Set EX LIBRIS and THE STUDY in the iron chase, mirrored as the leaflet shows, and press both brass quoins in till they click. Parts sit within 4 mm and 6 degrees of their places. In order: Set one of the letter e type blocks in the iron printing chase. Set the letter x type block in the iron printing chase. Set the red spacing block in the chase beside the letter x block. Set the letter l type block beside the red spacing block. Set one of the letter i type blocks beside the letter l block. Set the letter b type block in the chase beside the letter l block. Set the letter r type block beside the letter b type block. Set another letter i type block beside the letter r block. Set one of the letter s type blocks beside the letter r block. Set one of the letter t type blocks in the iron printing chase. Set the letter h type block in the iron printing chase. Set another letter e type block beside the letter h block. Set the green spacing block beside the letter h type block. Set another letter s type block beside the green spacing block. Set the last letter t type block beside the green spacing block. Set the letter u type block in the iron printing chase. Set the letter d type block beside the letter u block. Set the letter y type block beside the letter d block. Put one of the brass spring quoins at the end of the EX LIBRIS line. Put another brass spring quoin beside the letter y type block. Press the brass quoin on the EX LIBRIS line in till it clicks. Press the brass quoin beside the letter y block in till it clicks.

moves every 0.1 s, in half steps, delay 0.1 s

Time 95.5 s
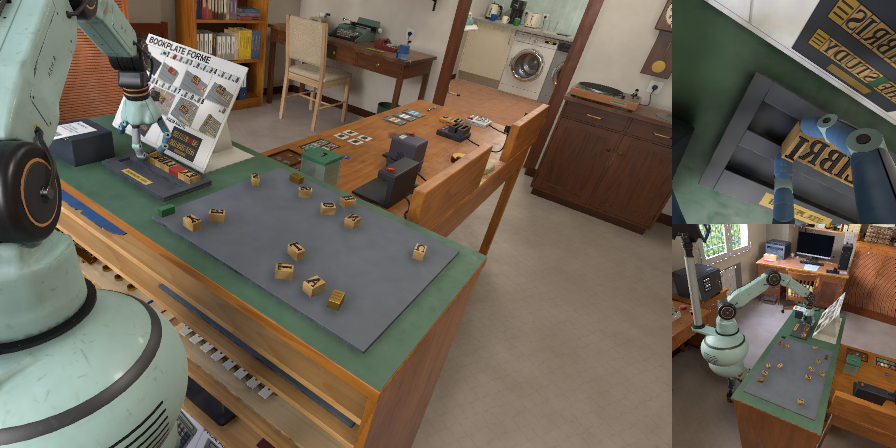C531 R391627529506599513583502444093t500389626i523513647m477512647e394524445

R505506503485500510500
R505506503487500509500
R504504502493500507500
R503502500496500504500
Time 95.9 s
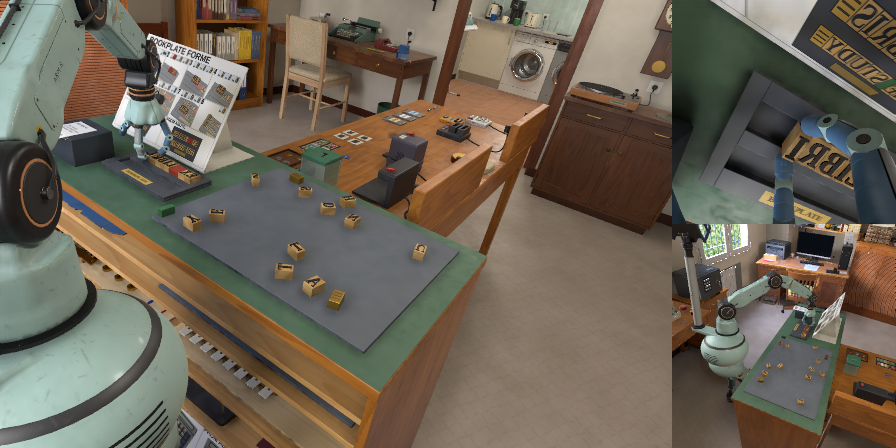C531 R392628530501600505583502444093t500389626i523513647m478513647e396529448

hold
hold
hold
Ri504502500m497502500
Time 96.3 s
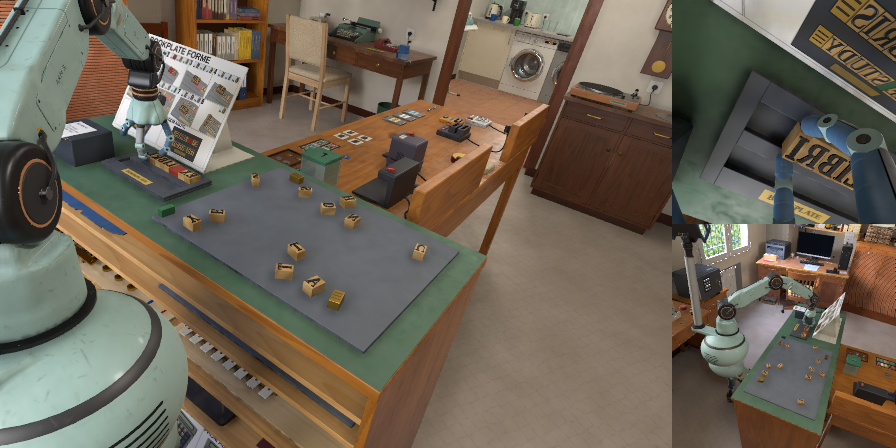C531 R392628530499600503583502444093t500389626i523513647m478513647e397530449

Rm497502499
Ri503502499
Ri502502500m496502500
Ri501501500
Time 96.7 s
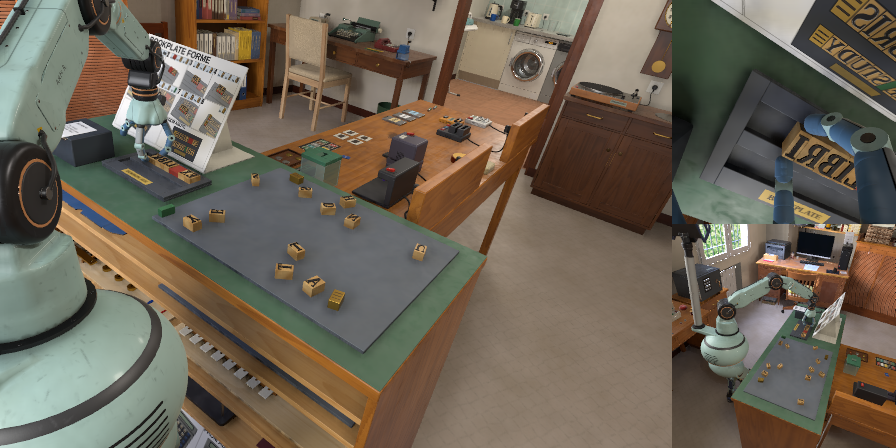C531 R392628530499600503583502444098t500389626i527515647m475514647e397530449

hold
hold
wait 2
R501482499
R506464498
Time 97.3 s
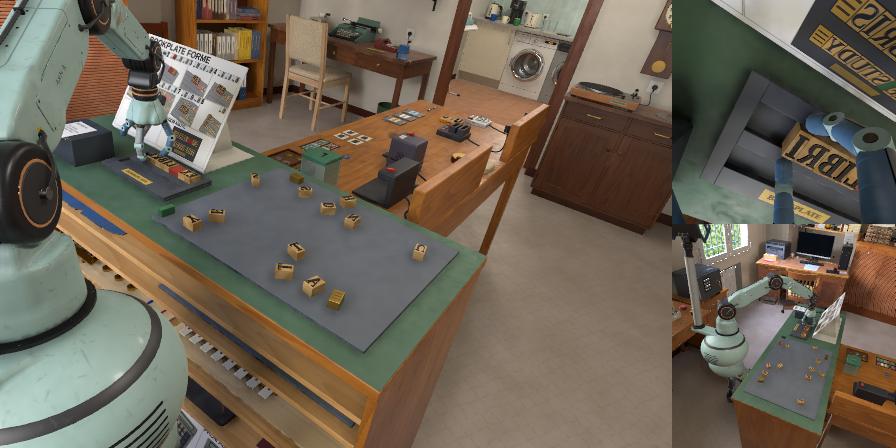C531 R392628530499600503583502444101t500389626i527516647m472516647e397530449

R525452486500494500500
R548450470500486500500
R575464455499474499500
R594482443499464499500
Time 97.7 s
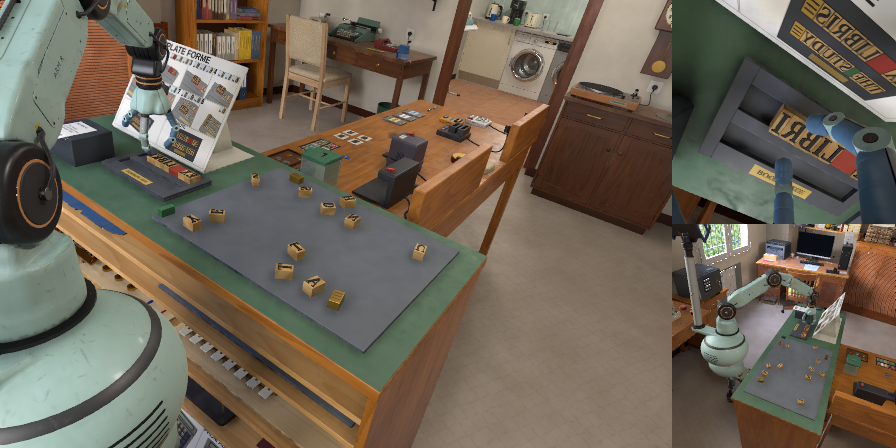C531 R396620527499600503584502446101t500389626i527516647m472516647e399522444

R604494445497458497500
R608498452497452497500
R611500468496450498500
R613500482496450498500
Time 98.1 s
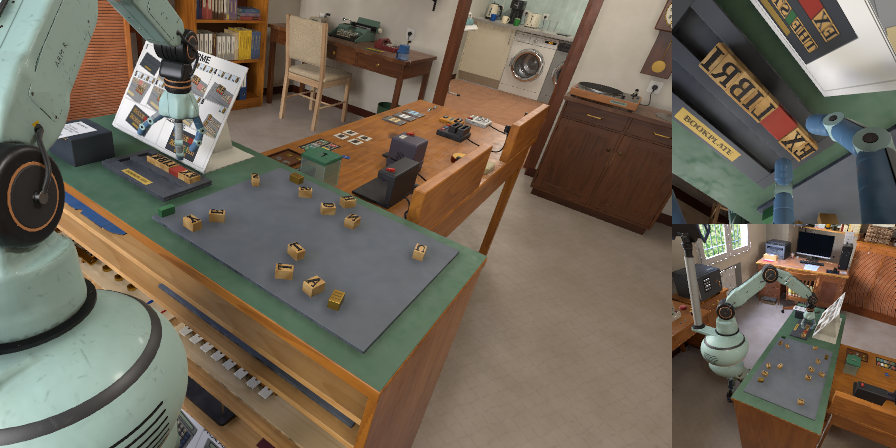C531 R420616515500600503597501477101t500389626i527516647m472516647e408512438

R615502497499452499500
R614502508499456499500
R610508512499464499500
R598514514499472499500
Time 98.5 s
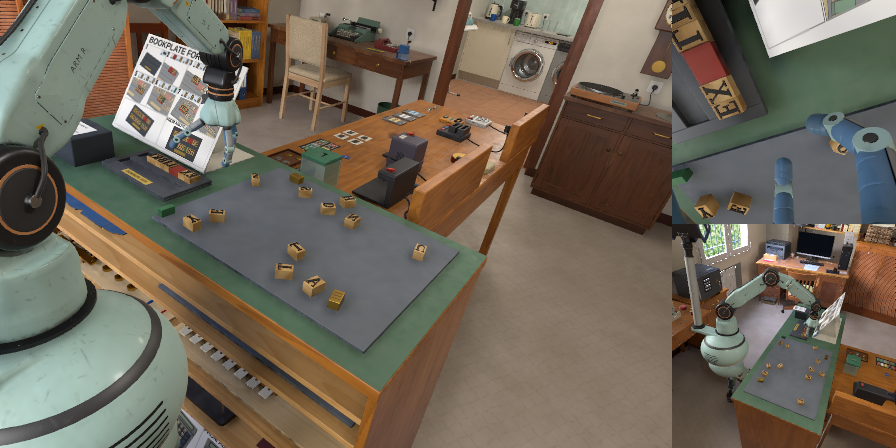C531 R445616513499600501599501513101t500389626i527516647m472516647e421515439

R565520509499486499500
R531524505
R510516502
hold
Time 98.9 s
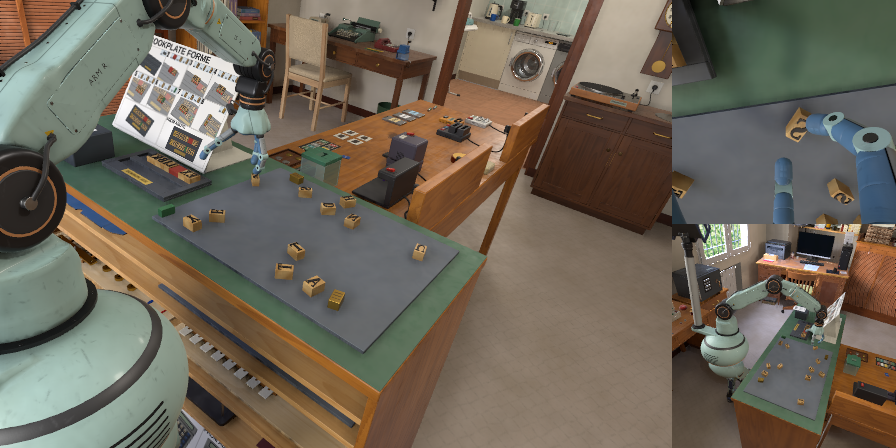C531 R460620515499600500597501526101t500389626i527516647m472516647e430522442

hold
hold
R500518503
R500534506
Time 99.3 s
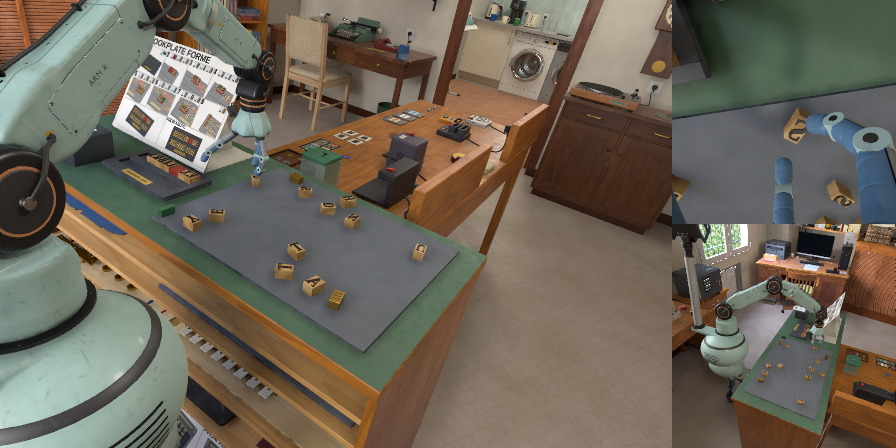C531 R460622515500600500597500526101t500389626i527516647m472516647e430523442

R501536504
R501528501
R499514499
R499504499
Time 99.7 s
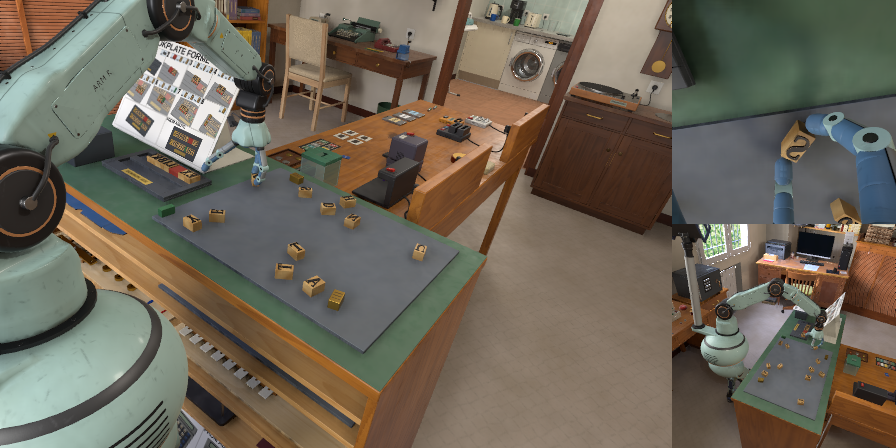C531 R461629516500600500597500526101t500389626i527516647m472516647e431526445

hold
hold
Ri496498500m504498500
hold
Ri495498500m504498500
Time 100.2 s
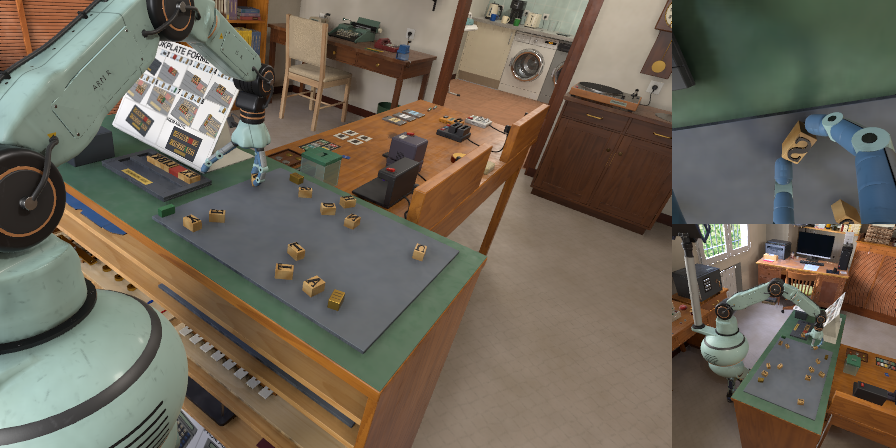C531 R460629516500600500597500526098t500389626i526515647m474515647e430526445

Ri496498500m504498500
Ri496498499m504498499
Ri495497498m506498499
Ri494497498m506498498
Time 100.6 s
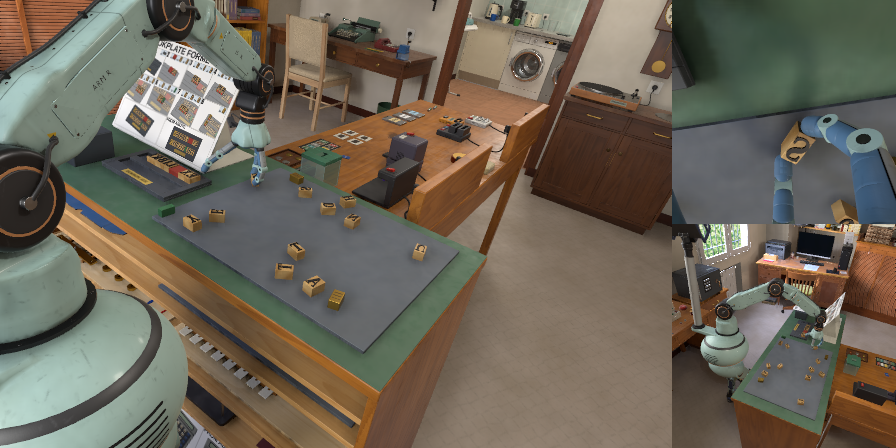C531 R460629516500600500597500526094t500389626i523513647m476513647e430526445

Ri493498498m507498498
Ri492499498m508499498
Ri492501498
hold
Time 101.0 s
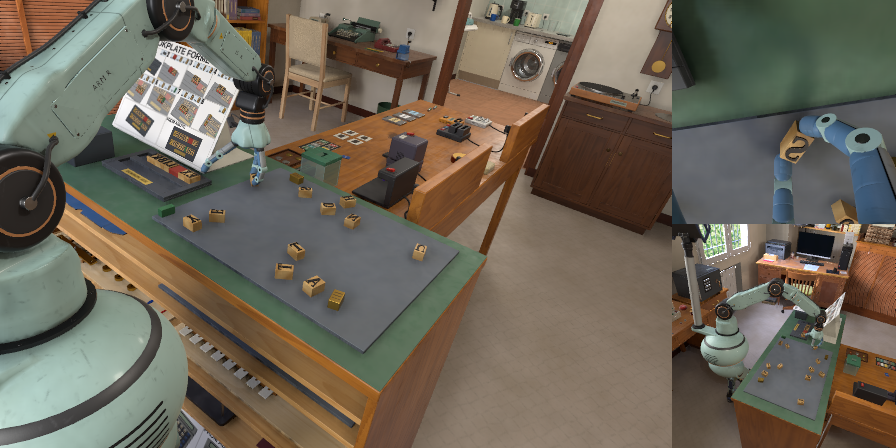C531 R460629516500600500597500526093t500389626i523512647m477512647e430526445

hold
R500480500
R496458501500496500500
R480436505501480499500
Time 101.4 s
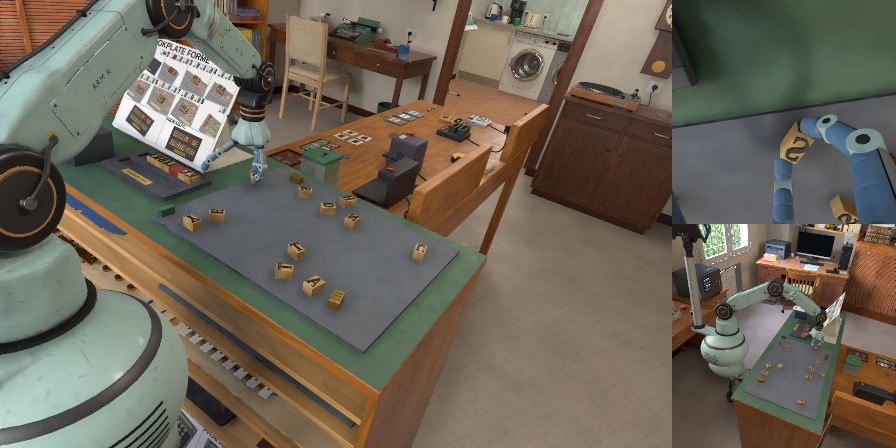C531 R460626516500600500597500526093t500389626i522513647m477512647e430526444

R458424508501460499500
R436432512501440499500
R421454514502428496500
R420472515502424496500
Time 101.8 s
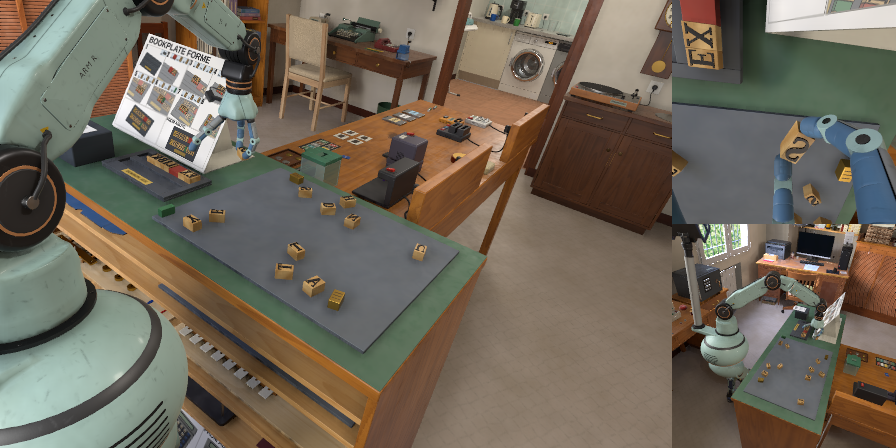C531 R450611518501600502581498558093t500389626i522513647m477512647e424518441

R423482515502422496500
R427490514502422496500
R426494513502422496500
R426498513500422494500
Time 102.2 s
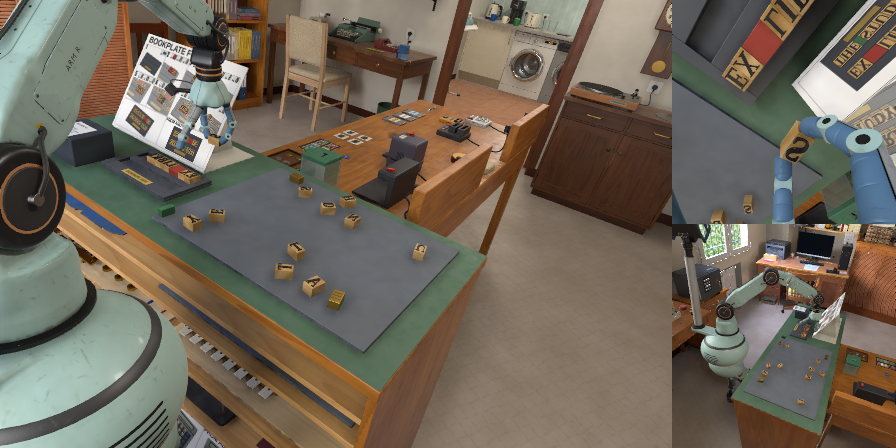C531 R433608521503600505534495594093t500389626i522513647m477512647e415514439

R428502513500424494500
R428504513500424494500
R426508513499422493500
R420514515500422492500
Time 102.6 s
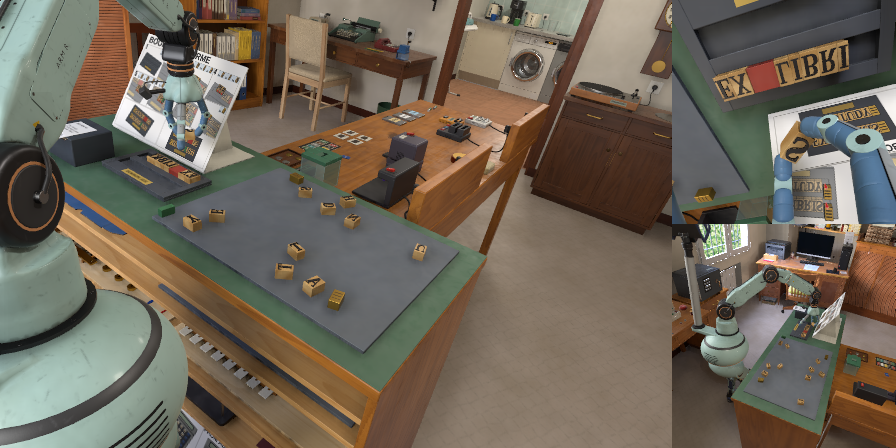C531 R417608524504600507475494597093t500389626i522513647m477512647e407514439

R417522515500424492500
R417536515499430493500
R421548514499440493500
R450548510502464496500
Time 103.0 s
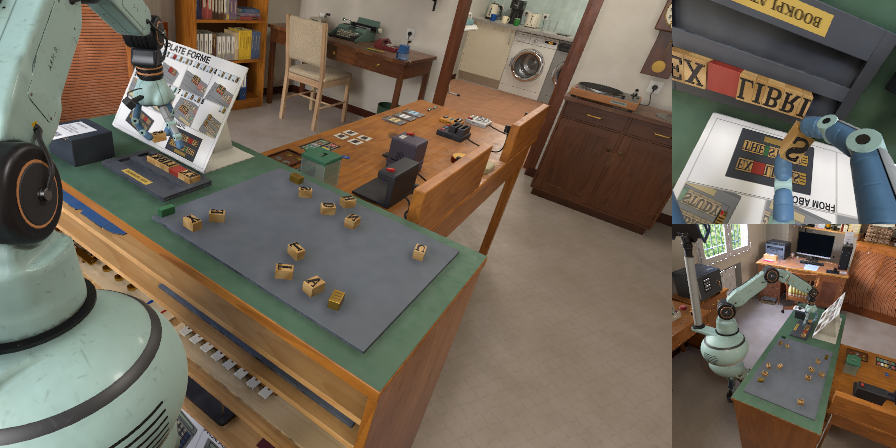C531 R398615527506599509427498569093t500389626i522513647m477512647e398517441

R479540503501486499500
R494522500
hold
hold
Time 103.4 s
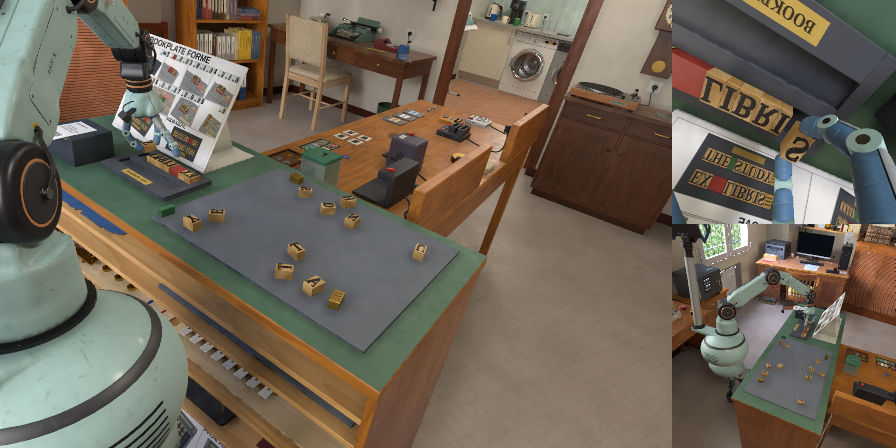C531 R393622528507599510420499560093t500389626i522513647m477512647e395522444

hold
R501510499500496500500
R503520497499494499500
R503524497
R501520499
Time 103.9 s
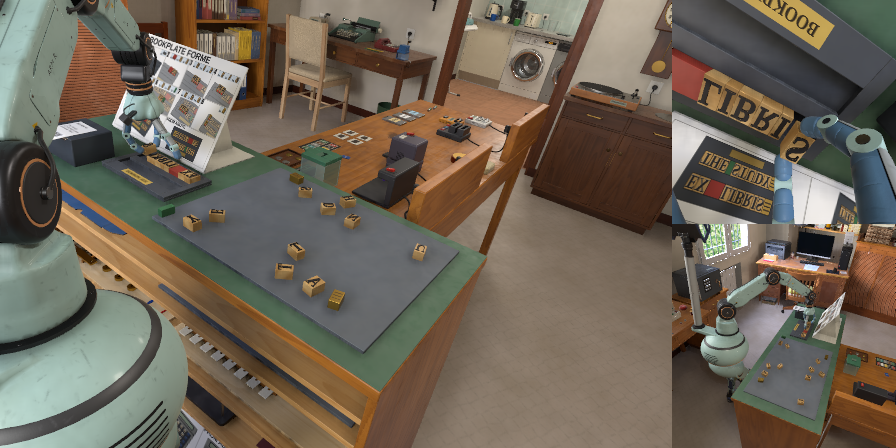C531 R394624528507599510418500558093t500389626i522513647m477512647e395522444

R499514499
R497506497499500501500
R500506500491500505500
R504506502484500512500
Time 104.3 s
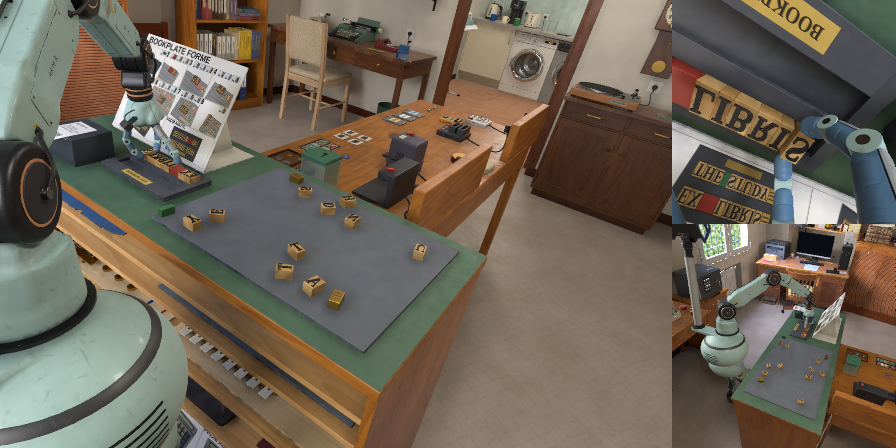C531 R394627528507599510418500558093t500389626i522513647m476512647e395524445

R507506502485498510500
R506506500493498507500i496500499
R503502500497500503500
hold
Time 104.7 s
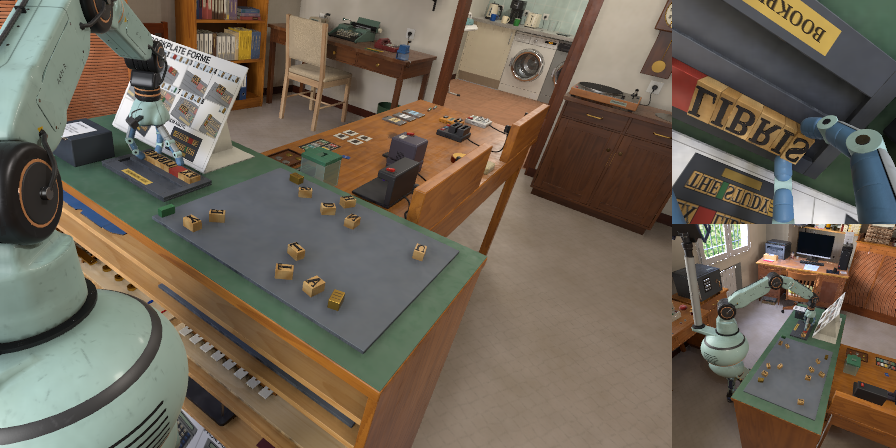C531 R395628528500600501418500557094t500389626i522513647m476513648e398529448

R500500500
Ri496499499
Ri504502500m496502500
hold
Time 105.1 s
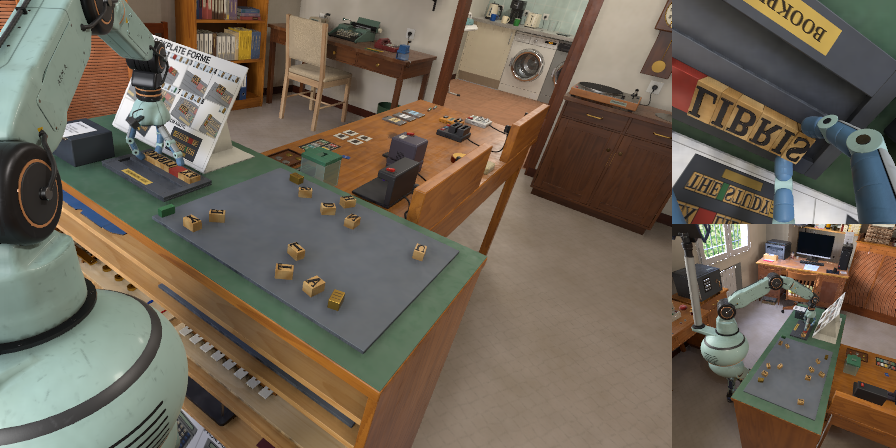C531 R395628528500600500418500557094t500389626i523514647m477513647e398530449

hold
R500500500m498501500
hold
Ri501500499
Rm500501499
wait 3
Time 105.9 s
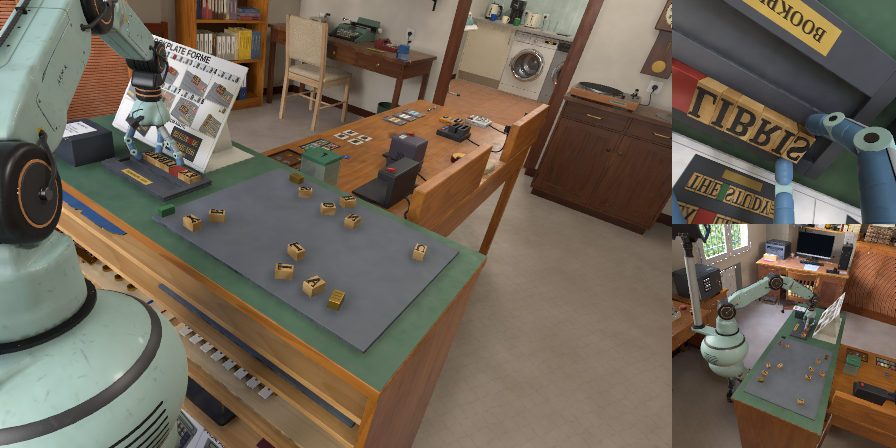C531 R395628528500600500418500557100t500389626i527515647m473516647e398529449

R500482500
R504462496
R523450474500504500500
R545450452500508500500
